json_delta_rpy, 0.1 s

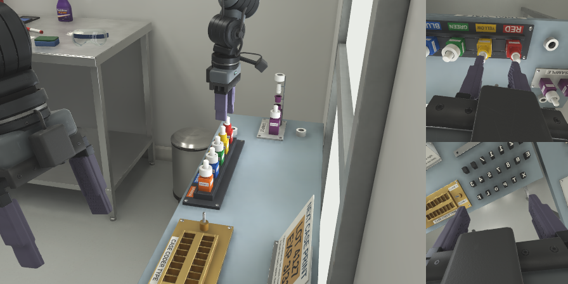R 379 -274 271, 34 0 -94, 0 -100 0, 94. L 226 397 124, 0 0 -100, -13 99 0, 40. Base. Camera 713 -544 586, -43 78 -46, 87 49 1

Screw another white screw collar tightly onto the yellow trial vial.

{"left": {"position": {"x": -1.4, "y": 7.6, "z": -0.6}, "rotation": {"roll": 0.1, "pitch": 0.0, "yaw": 11.1}}}
